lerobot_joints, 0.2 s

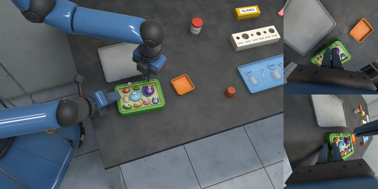R joints -39 7 64 41 -29 58, 442 170 37, 35 70 -63, 58 36 73, 16. L joints 7 15 76 0 -91 -114, 526 268 80, 0 0 -100, 96 -29 0, 8. Torso joints 807. Camera 651 -261 1004, -12 44 -89, 94 33 4
{"right_j1.pos": -39.2, "right_j2.pos": 6.6, "right_j3.pos": 64.4, "right_j4.pos": 41.2, "right_j5.pos": -28.6, "right_j6.pos": 58.0, "right_grip.pos": 17, "left_j1.pos": 6.8, "left_j2.pos": 15.4, "left_j3.pos": 76.2, "left_j4.pos": 0.0, "left_j5.pos": -91.5, "left_j6.pos": -113.7, "left_grip.pos": 9, "t1.pos": 806.7}

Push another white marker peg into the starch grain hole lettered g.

{"right_j1.pos": -39.1, "right_j2.pos": 7.4, "right_j3.pos": 62.4, "right_j4.pos": 41.0, "right_j5.pos": -29.1, "right_j6.pos": 58.3, "right_grip.pos": 15, "left_j1.pos": 4.0, "left_j2.pos": 13.1, "left_j3.pos": 79.7, "left_j4.pos": 0.0, "left_j5.pos": -93.3, "left_j6.pos": -118.9, "left_grip.pos": 6, "t1.pos": 806.0}
